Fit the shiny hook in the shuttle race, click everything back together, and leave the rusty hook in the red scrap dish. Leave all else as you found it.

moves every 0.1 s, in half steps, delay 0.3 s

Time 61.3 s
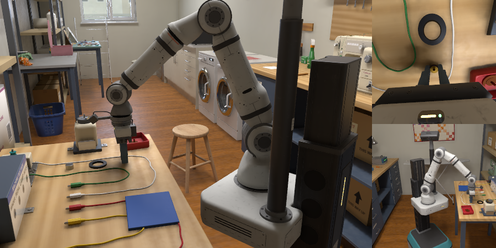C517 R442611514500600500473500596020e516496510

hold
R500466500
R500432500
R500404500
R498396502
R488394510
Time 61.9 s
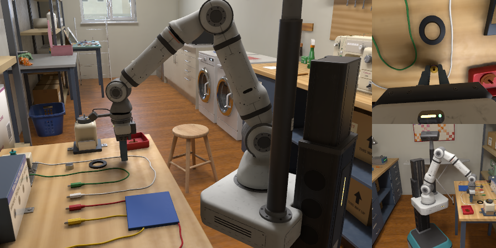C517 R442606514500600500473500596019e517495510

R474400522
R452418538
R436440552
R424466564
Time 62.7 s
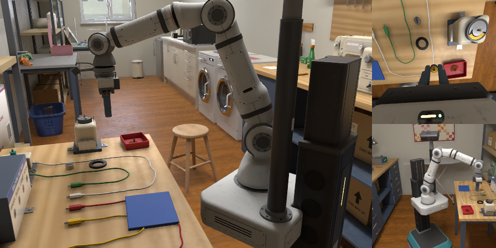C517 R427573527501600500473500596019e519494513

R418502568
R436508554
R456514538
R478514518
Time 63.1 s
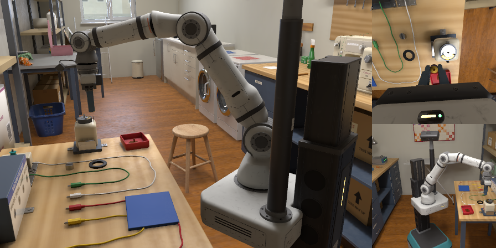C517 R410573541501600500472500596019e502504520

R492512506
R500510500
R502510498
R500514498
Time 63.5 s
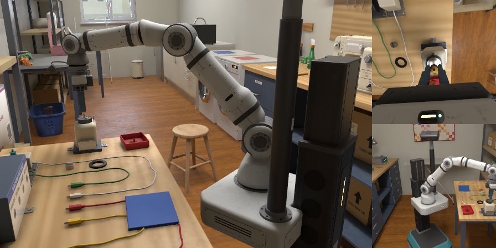C517 R401576548501600500472500596019e491512525

R500514498
R500510500
hold
hold
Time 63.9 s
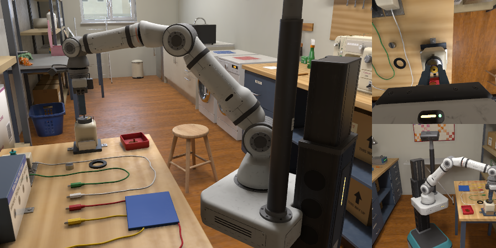C517 R402578548500600500472500596019e491513525

hold
R500506500
R500514500500500500517
hold
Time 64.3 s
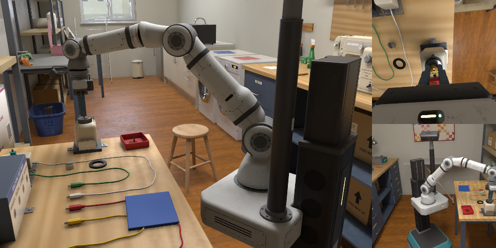C517 R402580548501600500472500596019e491513525

R500504500
hold
hold
hold
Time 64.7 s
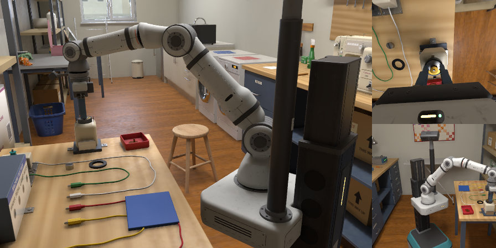C517 R402582548501600500472500596034e491513525

R504468494500512500540
R510440480500526500500
R526448446500542500500
R542480414500552500500
R550498398500560500500
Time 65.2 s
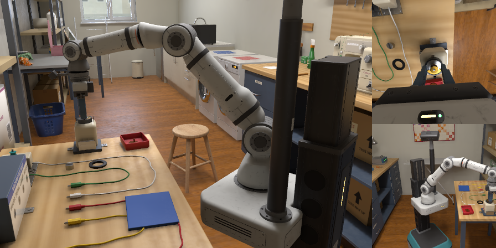C517 R402580548501600500475500597036e491512525

R552502396500562500500
R550516402500566498500
R546532410500568498500
R536556428500572498500
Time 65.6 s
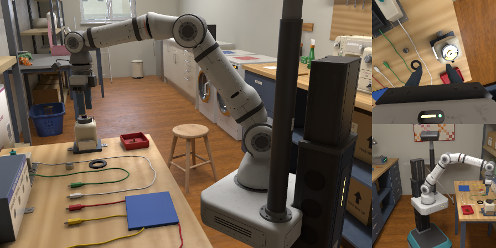C517 R409573533500600500510500599066e501504518

R526576446500570500500
R516590468500560500500
R508592484500546500500
R502582496500528500500
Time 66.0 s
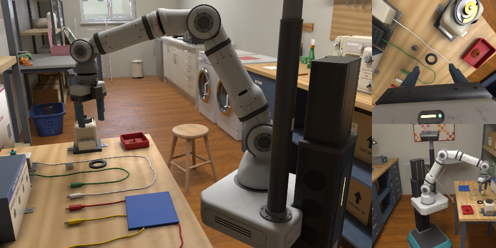C517 R418580514500600500556500583076e509499510

R500566500
R502536500
R500512500
hold
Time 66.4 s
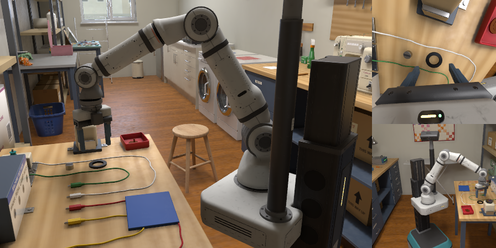C517 R420598509500600500581500559076e505501509

hold
R500516502
R502534502
R502544500
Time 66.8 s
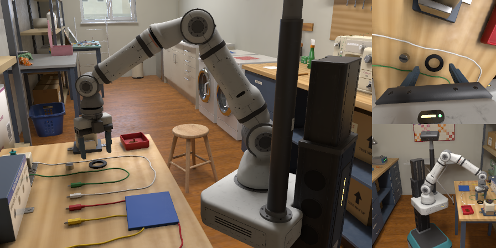C517 R421603509500600500581500559076e504502509

R500538500
R500522500
hold
R500500500
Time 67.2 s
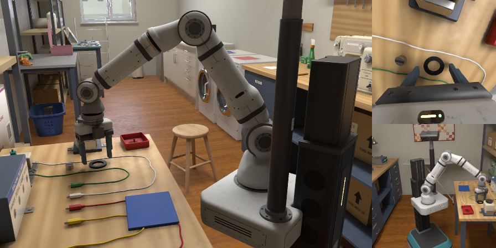C517 R421610509500600500581500559076e500504509

R500500500500500500468
hold
hold
hold
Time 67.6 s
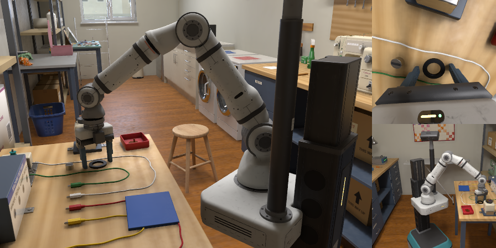C517 R421612509500600500581500559076e500504509

hold
hold
hold
hold
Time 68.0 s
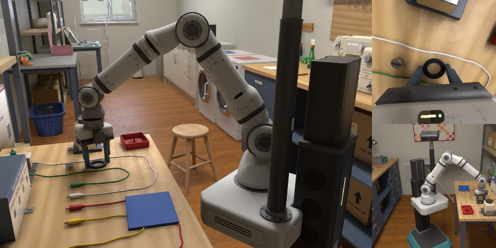C517 R421612509500600500581500559057e500504509

R500464500
R500428500498494500500
R500398500498476500500
R498390504500454500500
R490392516500440500500
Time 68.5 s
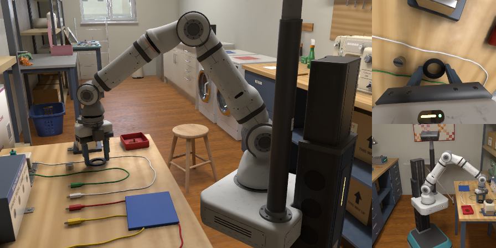C517 R421607509500600500581500559057e501504509

R484400534500434500500
R472422556500432500500
R462442574500430500500
R454468590500434500500
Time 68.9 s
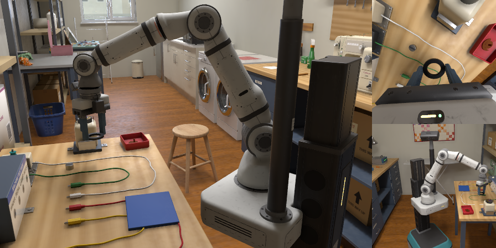C517 R420585512500600500556500583057e508499509

R450486598500438500500
R450498602500442500500
R452502598500446502500
R462516578500458502500
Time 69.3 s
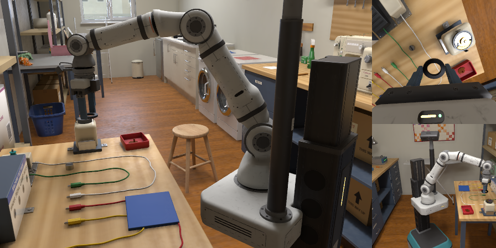C517 R411574528500600500511500599057e504502515

R474528552502470502500
R486526524
R496518506500496500500
R500512500
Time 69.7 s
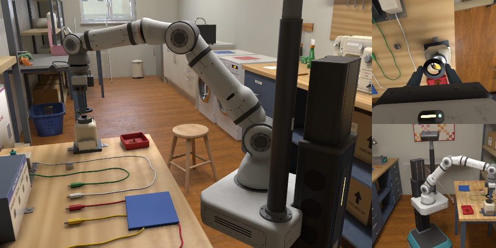C517 R402577547500600500474500597057e492512525

R500512500500500500500
R500512500
R502514498
hold
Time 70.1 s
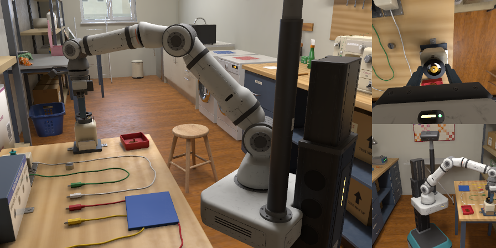C517 R401580548500600500472500596057e491513525

hold
hold
R498510500
R498516500
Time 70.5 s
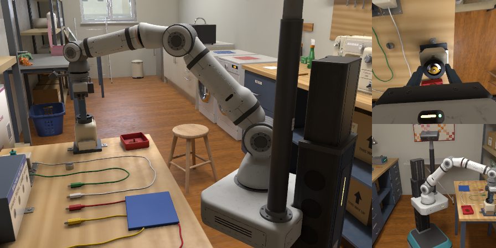C517 R402582548500600500472500596057e491513525

R498520500
R498524500
R498526500
hold
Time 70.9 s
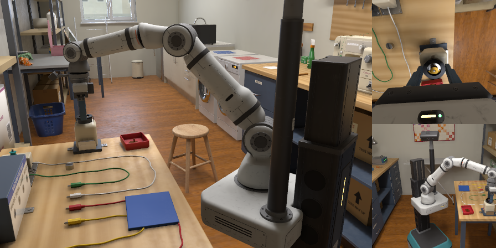C517 R402582548500600500472500596057e491513525

hold
R498510500
R498500500
R498496500
hold
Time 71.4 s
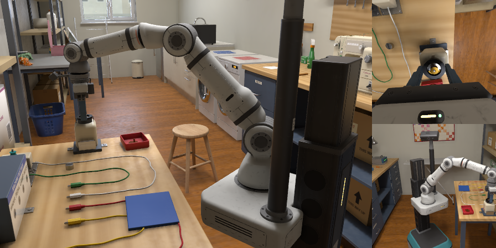C517 R402582548500600500472500596057e491513525

hold
hold
hold
R498498500498500500519
R498500500
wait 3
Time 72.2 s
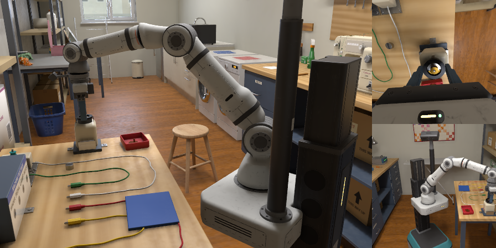C517 R402582548501600501472500596057e491513525

hold
hold
hold
R500466494500500500465
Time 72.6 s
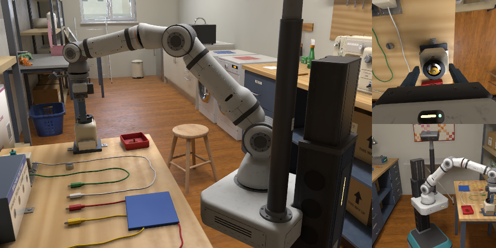C517 R401583548500600500472500596076e491513525

R500436480
R498444444
R496474406
R494494386
R496500384
